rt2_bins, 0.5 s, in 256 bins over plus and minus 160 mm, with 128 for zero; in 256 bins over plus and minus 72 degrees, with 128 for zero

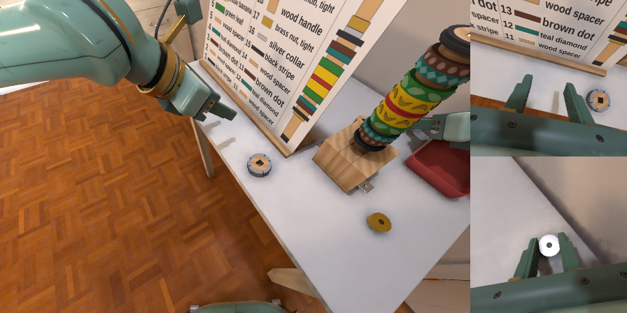R 576 -439 716, 70 6 -71, 9 -100 0, 29. L 580 12 783, 35 -55 -76, -84 -54 0, 48. Base. Camera 307 -3 1028, 53 -2 -85, -5 -100 0

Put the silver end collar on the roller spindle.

0 126 132 146 128 128 131 255 128 128 128 128 128 128 143 128 128 128
